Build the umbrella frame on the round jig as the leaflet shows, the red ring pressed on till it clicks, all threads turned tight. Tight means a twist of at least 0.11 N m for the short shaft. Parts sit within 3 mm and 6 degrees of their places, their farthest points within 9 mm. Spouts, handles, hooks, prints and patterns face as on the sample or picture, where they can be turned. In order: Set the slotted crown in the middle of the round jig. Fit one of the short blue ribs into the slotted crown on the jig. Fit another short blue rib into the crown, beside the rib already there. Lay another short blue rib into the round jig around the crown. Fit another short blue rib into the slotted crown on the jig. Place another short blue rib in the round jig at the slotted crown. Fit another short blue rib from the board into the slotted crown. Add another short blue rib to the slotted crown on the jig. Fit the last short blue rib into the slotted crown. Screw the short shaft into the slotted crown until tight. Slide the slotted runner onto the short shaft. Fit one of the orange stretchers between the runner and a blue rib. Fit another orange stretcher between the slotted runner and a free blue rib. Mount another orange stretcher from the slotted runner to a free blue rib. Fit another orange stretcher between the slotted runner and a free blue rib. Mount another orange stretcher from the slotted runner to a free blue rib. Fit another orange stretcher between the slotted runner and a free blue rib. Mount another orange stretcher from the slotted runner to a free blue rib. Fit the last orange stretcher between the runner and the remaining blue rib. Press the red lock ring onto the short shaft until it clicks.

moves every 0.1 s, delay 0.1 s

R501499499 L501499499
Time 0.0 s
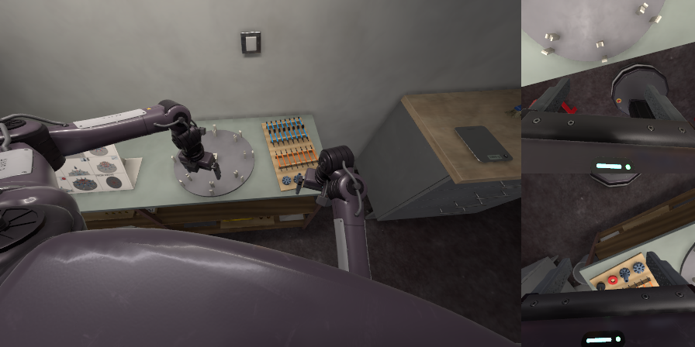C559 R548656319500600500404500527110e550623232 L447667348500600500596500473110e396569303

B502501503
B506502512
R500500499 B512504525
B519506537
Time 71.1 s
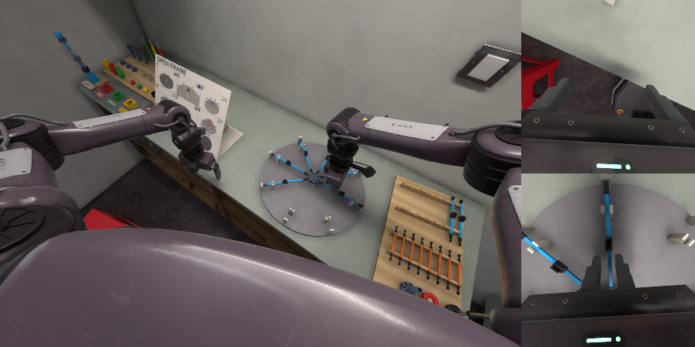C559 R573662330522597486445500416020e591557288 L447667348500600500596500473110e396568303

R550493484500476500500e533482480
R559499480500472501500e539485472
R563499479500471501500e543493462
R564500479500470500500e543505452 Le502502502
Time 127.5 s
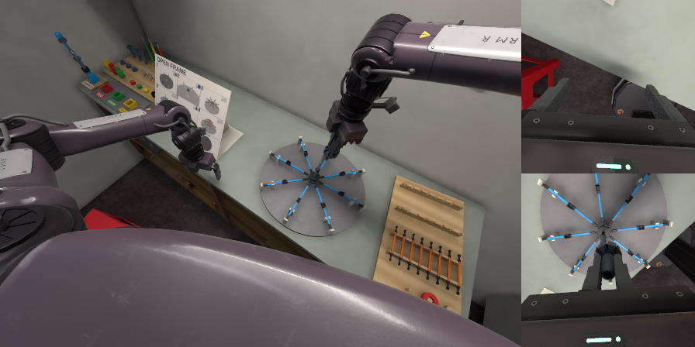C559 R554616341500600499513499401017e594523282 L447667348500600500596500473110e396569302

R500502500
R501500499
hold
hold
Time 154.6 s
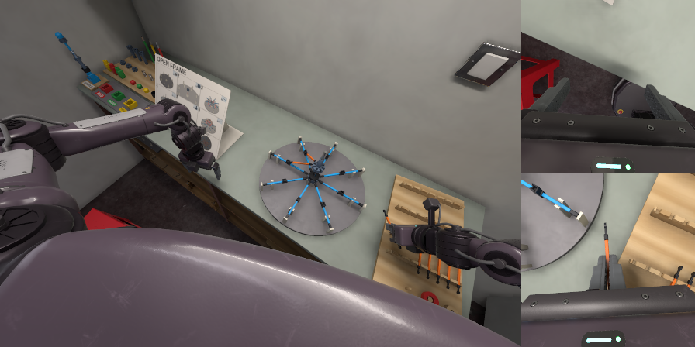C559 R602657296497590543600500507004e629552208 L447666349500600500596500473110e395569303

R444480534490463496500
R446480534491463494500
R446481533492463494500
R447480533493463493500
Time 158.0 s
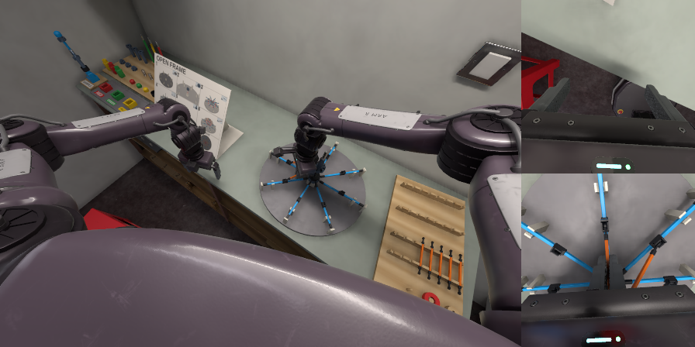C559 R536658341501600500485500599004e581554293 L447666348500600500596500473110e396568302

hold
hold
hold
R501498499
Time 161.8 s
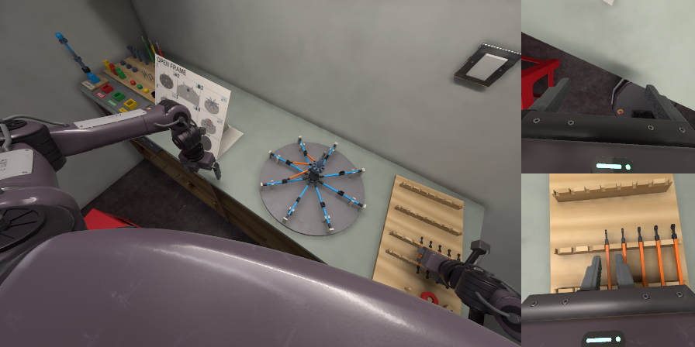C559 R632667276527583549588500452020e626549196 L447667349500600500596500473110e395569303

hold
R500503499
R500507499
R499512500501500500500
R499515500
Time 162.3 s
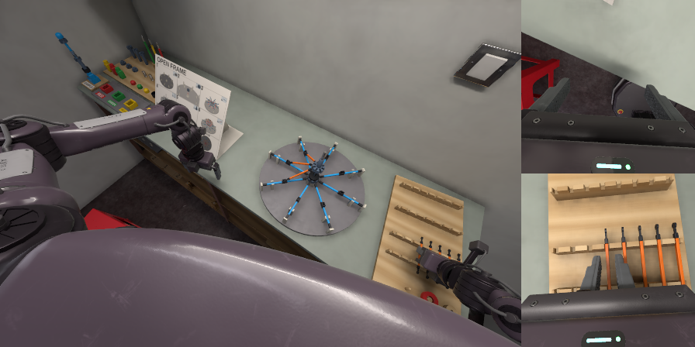C559 R633669276527583549588500452020e627549197 L447667349500600500596500473110e396569303

R500512499
R500505499500500500480
R499501499
hold
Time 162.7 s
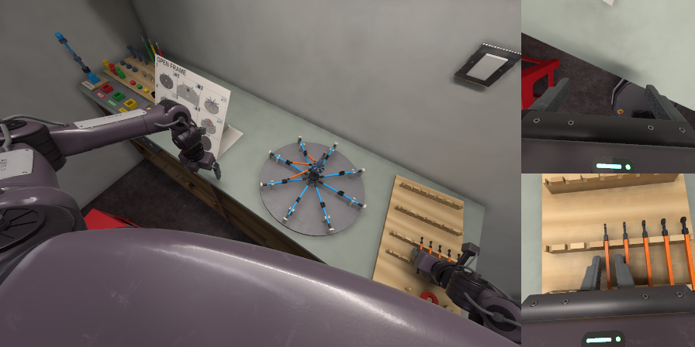C559 R633674276527582550588500452020e628551202 L447667349500600500596500473110e395569303

hold
hold
hold
R500498500
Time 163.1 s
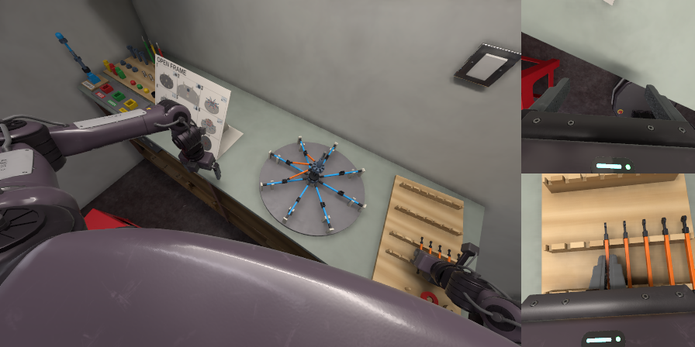C559 R633674276527583550588500452004e628552202 L447667349500600500596500473110e395569303

R499493500
R499485501
R495478505499501501500
R489475511497501502500
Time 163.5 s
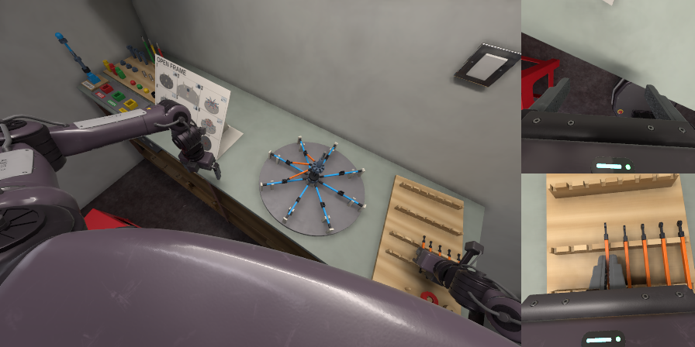C559 R632670276527583549587500452004e627550200 L447667349500600500596500473110e395569303

R478475524495501503500
R469477536493502504500
R462476544492502504500
R459474548491502505500e510515555
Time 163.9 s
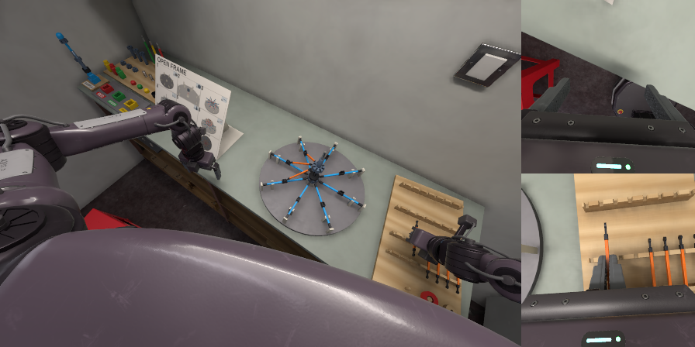C559 R622659289524588542586501449004e628550201 L447666349500600500596500473110e396569304

R457473549490502505500e508514570
R457473547490502505500
R458471549491502505500
R457473548491503505500
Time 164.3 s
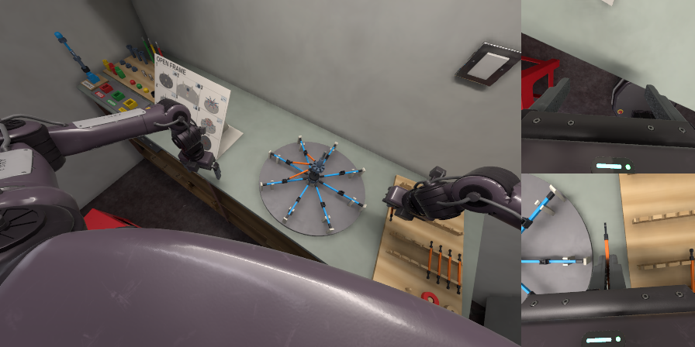C559 R604647311517594529585501447004e631555227 L447666348500600500596500473110e395569303

R456475548491503505500e475495577
R456480548491502506500e467481574
R457488548491502506500e460477569
R458496548492502505500e451485562
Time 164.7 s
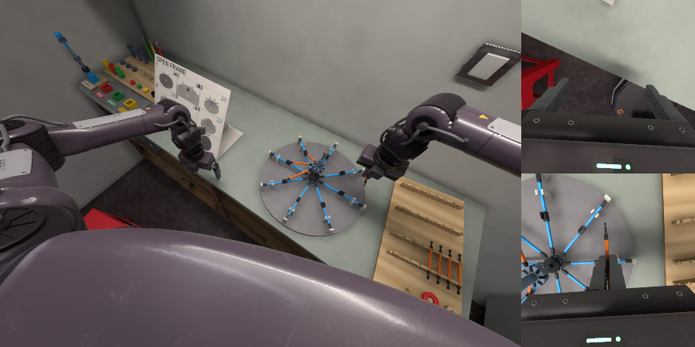C559 R585637332510598515583500444004e621551260 L447666348500600500596500473110e395569303

R458513546492502505500e443497558
R461529543493502505500e435502552
R469536535495501505500e439512540
R479534526497501504500
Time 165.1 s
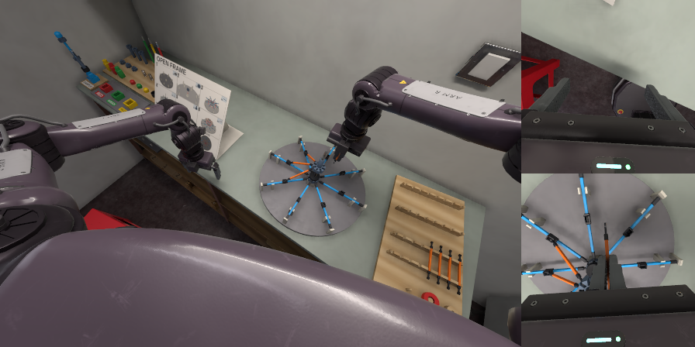C559 R568645352503600502581499441004e597548285 L447666348500600500596500473110e395569302

R489525512
R497512503500500501500
R501504499
R501501498
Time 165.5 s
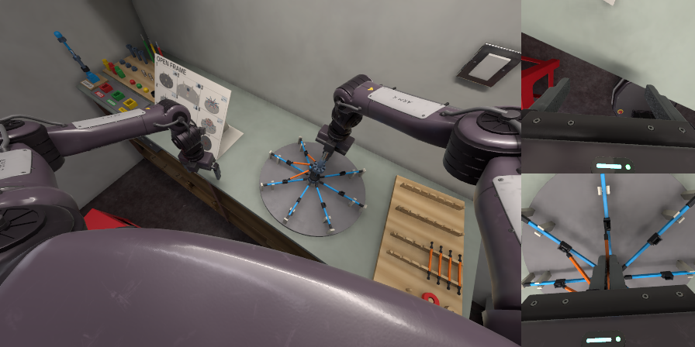C559 R564654358500600500580500440004e583554292 L447666348500600500596500473110e396569302

hold
hold
hold
hold
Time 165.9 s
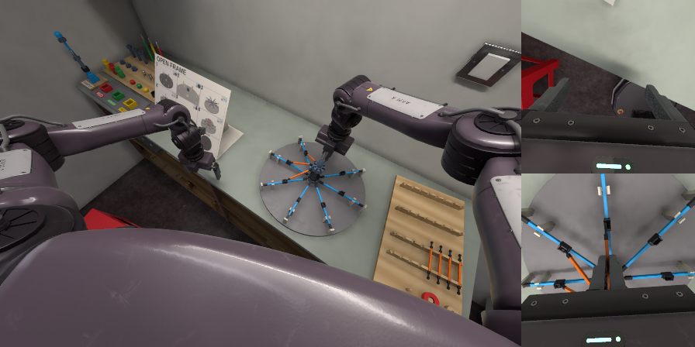C559 R563654358500600500580500440004e583555292 L447666348500600500596500473110e396569302

R502500497
R502500496
hold
R501499498
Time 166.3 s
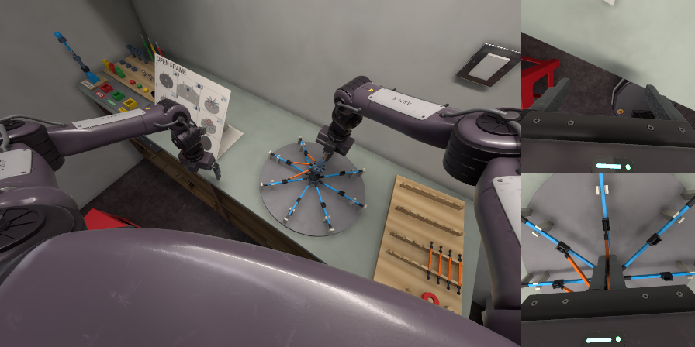C559 R564655358500600500580500440004e583555292 L447666348500600500596500473110e395569302

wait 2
R500501497
R500503497
R500507497
R500509497
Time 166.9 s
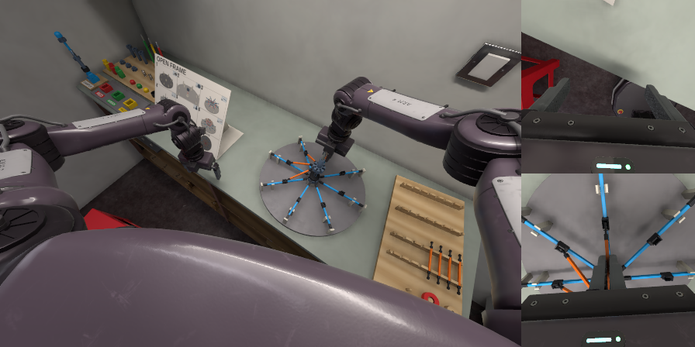C559 R564656357500600500580500440004e584555292 L447666348500600500596500473110e396569302

R500508498500499500500
R501504498500499500516
R501501498
hold
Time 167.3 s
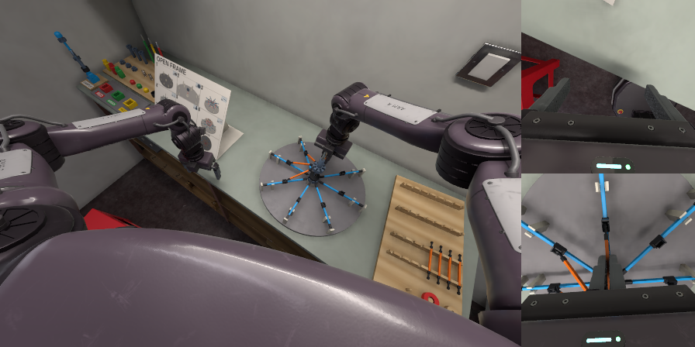C559 R563659357500600500581500441004e582557292 L447666348500600500596500473110e396569302

hold
hold
R500494498
R501486497
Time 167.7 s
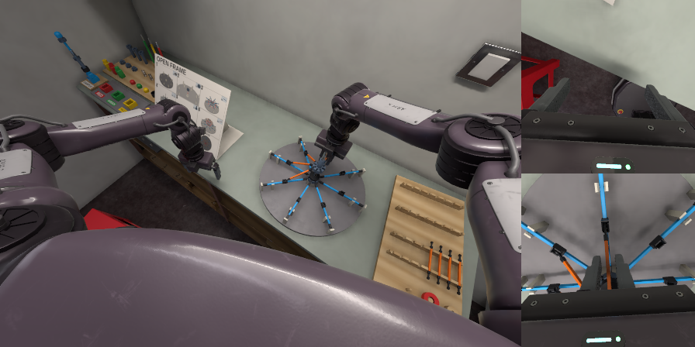C559 R564659357500600500581500441020e582557292 L447666348500600500596500473110e395569302

R506472493501500499500
R511461486502500498500
R522462475504499497500
R532471464506498496500
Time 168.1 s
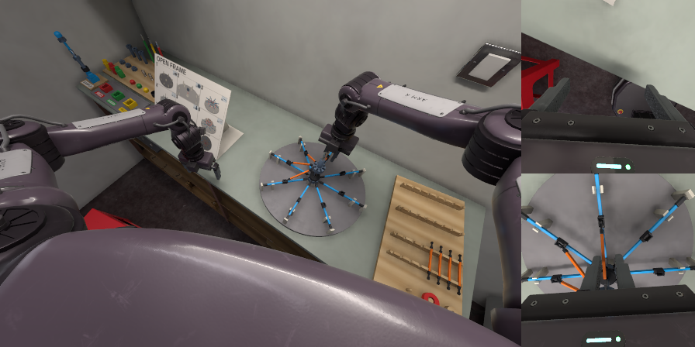C560 R566648354501600501581500441020e590550289 L447666348500600500596500473110e396569302

R540488455507498496500
R543504451507498495500e548494454
R544512450508498495500e542498451
R543513450508498495500
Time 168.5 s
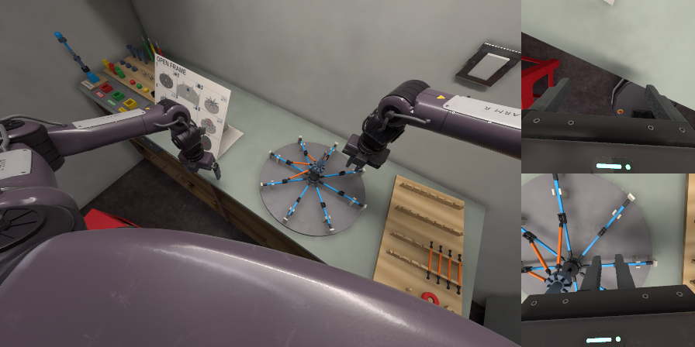C559 R582642337508599512582500443020e613544271 L447666348500600500596500473110e395569302

R543514450508498495500
R543514450507498495500
R543514450507498495500
R544514450508498495500
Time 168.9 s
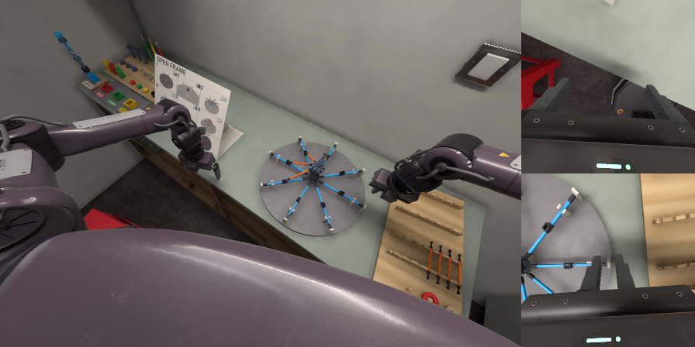C559 R601648316515596524584500446020e628546245 L447666348500600500596500473110e395569303

R544514450509498495500e504514414
R544513449509498495500
R544512449508498494500
R542513452508498495500e483493443
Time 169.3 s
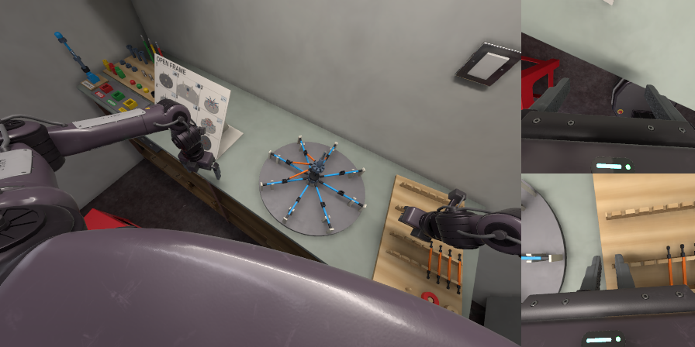C559 R620654294521591537586501448020e629551208 L447666348500600500596500473110e395569303

R538517457508498495500e488488465
R532519465507498495500e493488487
R521518478505499497500e501495503
R511516489503499499500e504499512
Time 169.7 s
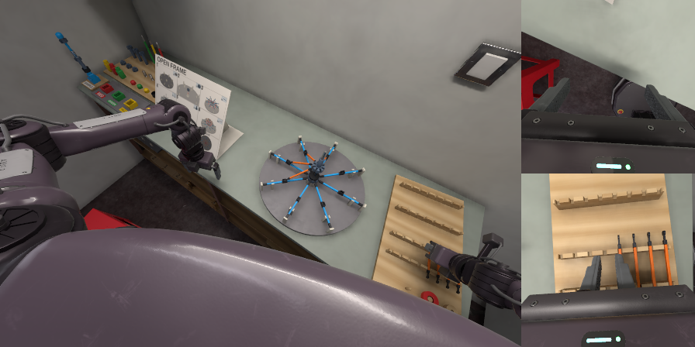C559 R636662276527584547587500451020e624547191 L447666349500600500596500473110e396569304

R503510495e504501511
R500503498
hold
hold
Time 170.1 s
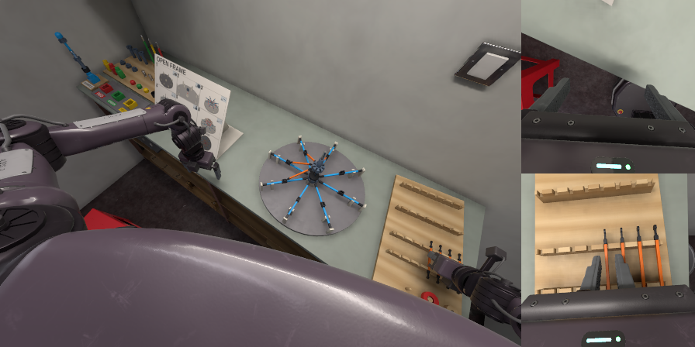C559 R639667272527583549588500452020e625547193 L447666349500600500596500473110e395569303

hold
hold
R499500500
R498500501
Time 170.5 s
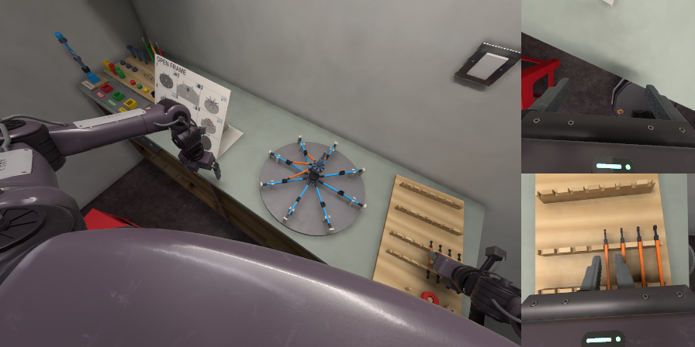C559 R639667272527583549588500452020e625547193 L447666349500600500596500473110e395569303

hold
R498499500
hold
hold
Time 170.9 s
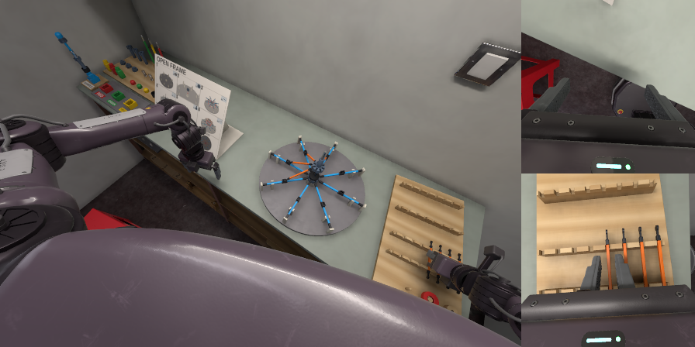C559 R638667273527583549588500452020e625547194 L447666349500600500596500473110e395569303

R500502499
R500506499
R500512499501500499500
R500515499
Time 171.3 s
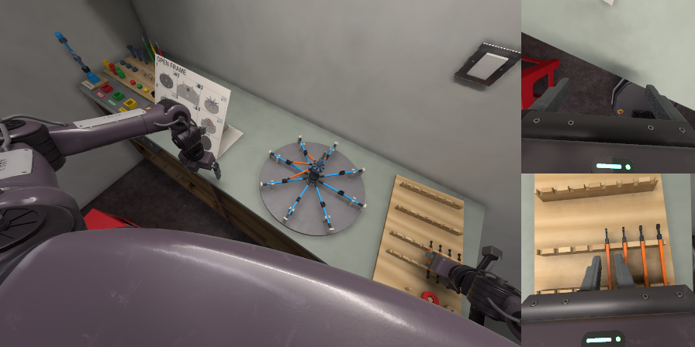C559 R639669273527583549588500452020e626548195 L447666349500600500596500473110e395569303

R499511499
R499505499500500500480
R499502499
hold
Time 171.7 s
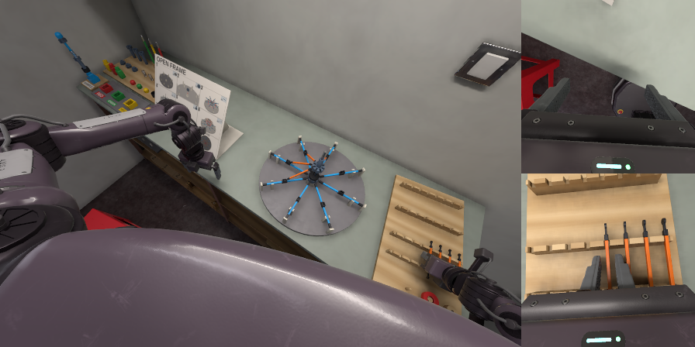C559 R638673273527582550588500452020e627550199 L447666349500600500596500473110e395569303

hold
hold
hold
R500498499
R499492499
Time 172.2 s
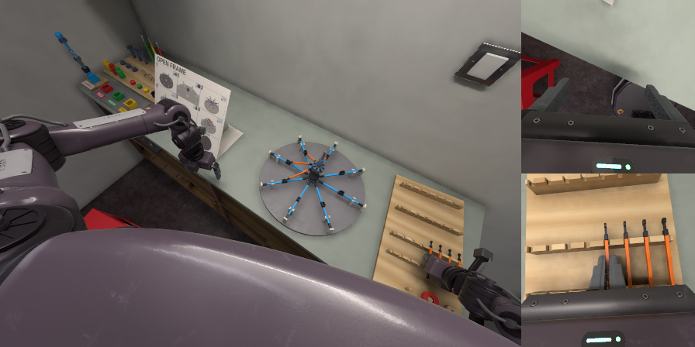C559 R639673273527582550588500452004e627550200 L447666349500600500596500473110e395569303

R498486500500502500500
R494481502499507501500
R489479506498514502500
R482485510497521503500
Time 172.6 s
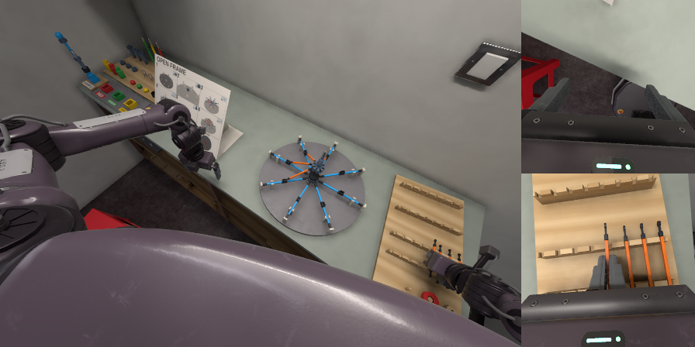C559 R637667274530583546584500445004e626548196 L447666349500600500596500473110e395569303

R476492512496526503500
R474495513496527503500
R475495513496526504500
R475494513497526504500
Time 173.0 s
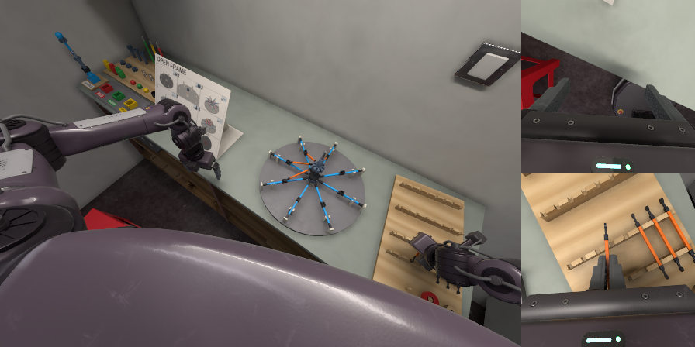C559 R627664279540587529557501418004e629551204 L447666349500600500596500473110e395569303

R475494513498526504500
R474495513498526504500
R470495514498529505500
R465494516498533506500
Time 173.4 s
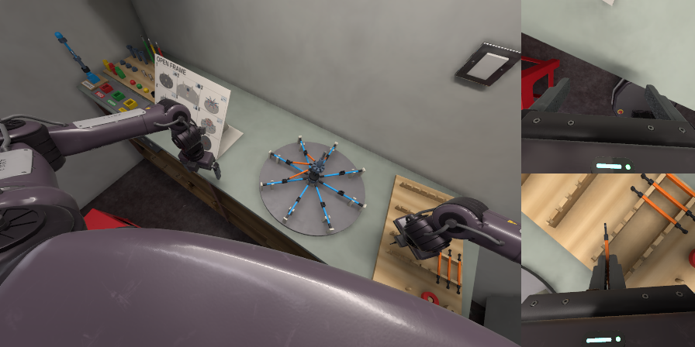C559 R616661285542590511522501402004e630558227 L447666348500600500596500473110e395569303

R460494518499536507500e482508563
R453493521500541508500e477493565
R448491526502547508500e473484562
R445490529504550508500e471478554
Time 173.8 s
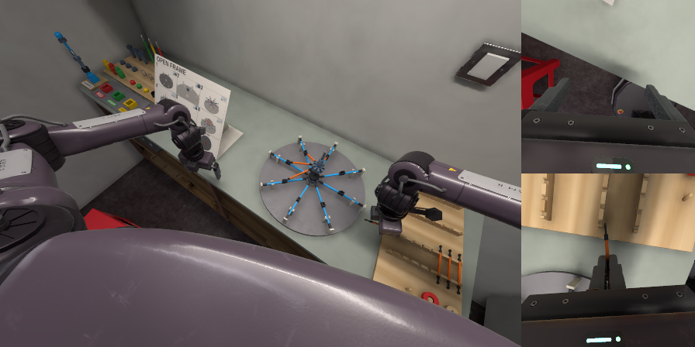C559 R598658295531594489465501406004e623560253 L447666348500600500596500473110e395569303

R444490530505551507500e472475543
R444489531507551506500e472474536
R445490532509550505500e477486526
R447490533510550504500e483501517
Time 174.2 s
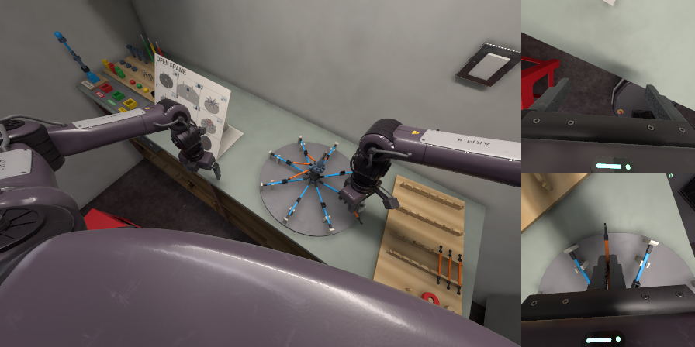C559 R574654309510598482410502457004e611550273 L447666348500600500596500473110e395569302

R448490533510550502500e482509516
R451491532509549500500e479513517
R455494529509545499500e476512518
R468502520507534499500e479516514
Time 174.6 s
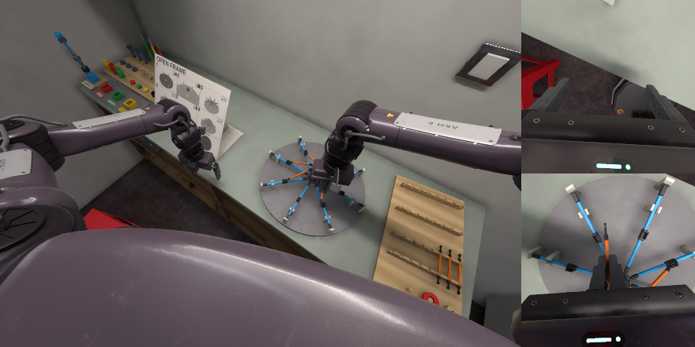C559 R551650324499600493404501530004e603552281 L447666348500600500596500473110e395569302

R480508513504522499500e486531505
R489512507503515499500e489553496
R496510502502509499500e493544493
R500505500e495519497
